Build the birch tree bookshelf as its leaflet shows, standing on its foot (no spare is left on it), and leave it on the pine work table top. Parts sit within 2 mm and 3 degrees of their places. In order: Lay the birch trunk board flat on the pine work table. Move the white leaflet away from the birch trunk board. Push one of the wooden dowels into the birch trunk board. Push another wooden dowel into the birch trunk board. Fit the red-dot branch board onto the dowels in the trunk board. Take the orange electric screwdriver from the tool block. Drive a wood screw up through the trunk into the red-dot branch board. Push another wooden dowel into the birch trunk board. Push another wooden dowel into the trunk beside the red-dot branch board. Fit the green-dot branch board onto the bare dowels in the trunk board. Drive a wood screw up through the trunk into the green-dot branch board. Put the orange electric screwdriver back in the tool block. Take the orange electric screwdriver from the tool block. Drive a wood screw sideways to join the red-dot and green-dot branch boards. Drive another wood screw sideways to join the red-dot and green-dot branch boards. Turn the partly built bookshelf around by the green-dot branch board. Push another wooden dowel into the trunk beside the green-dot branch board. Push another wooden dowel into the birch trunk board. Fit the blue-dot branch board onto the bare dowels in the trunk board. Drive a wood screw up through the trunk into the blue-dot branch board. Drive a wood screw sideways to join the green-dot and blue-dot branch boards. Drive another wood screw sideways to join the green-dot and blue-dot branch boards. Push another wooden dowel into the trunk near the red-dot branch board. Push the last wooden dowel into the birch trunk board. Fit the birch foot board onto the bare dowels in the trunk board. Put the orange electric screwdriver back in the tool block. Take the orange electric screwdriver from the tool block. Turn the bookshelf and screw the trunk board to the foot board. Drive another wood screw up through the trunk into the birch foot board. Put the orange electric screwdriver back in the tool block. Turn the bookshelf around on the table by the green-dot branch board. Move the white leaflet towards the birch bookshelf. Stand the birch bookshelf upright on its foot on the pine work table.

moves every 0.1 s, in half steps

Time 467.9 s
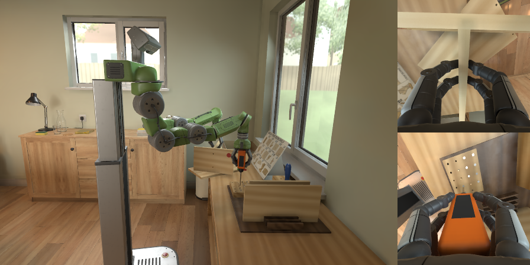C512 R563613561501600499596499474032t519476646i518524646m482526646r482475645e497562525 L535617661502600501404501527008t519511645i518487645m482487645r482511646e470567620

R506508506t499534483i503450468m502448466r502550466
R506506506i503450468m502448466r502550466
R504504506i503450468m502448466r502550467
R502504506i503450468m502448466r502550467
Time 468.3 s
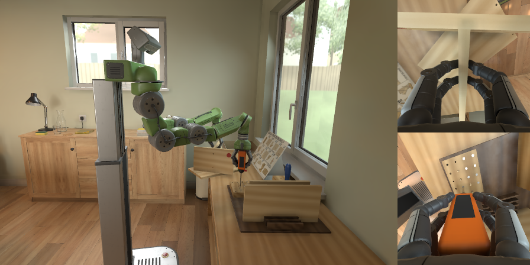C512 R564614561501600499596499474032t519476646i518524646m482526646r482475645e497562526 L535617661502600501404501527008t519511645i518487645m482487645r482511646e470567620

Ri503450468m502448466r502550467
Ri503450468m502448466r502550466
R504502504i503450468m502448466r502550466
R504504504i503450468m503448466r503550467
R502506504i503450468m503448466r503550467
